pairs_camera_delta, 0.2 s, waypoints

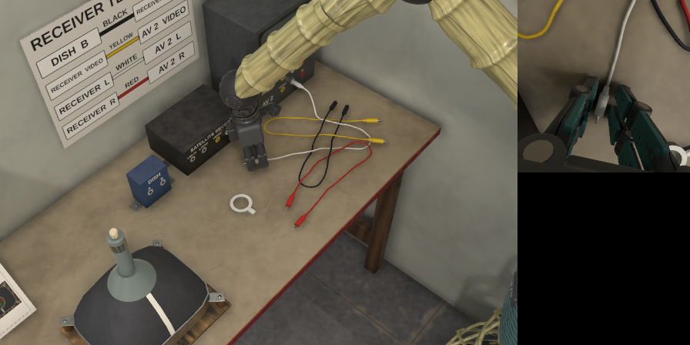R -7 -36 1462, 15 61 78, 21 75 -63, 25. Base. Camera 1119, -3 -64 -77

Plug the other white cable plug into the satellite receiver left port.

position x=+11 y=-2 z=+3 rotation rx=+0.1 ry=+0.2 rz=-0.2 | base forward=+0 left=+0 turn_left=+0.0
